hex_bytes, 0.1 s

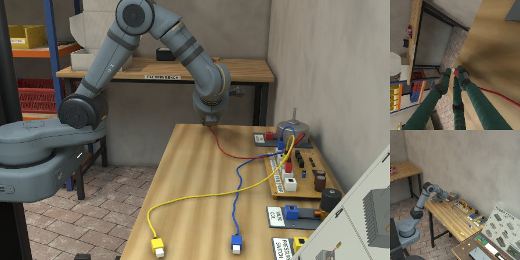R 48 375 1148, 1 61 79, 88 37 -30, 21. Base. Camera 406, 0 34 94, 100 -1 0

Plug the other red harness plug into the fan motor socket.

8587E57A47CC777745E83800800800
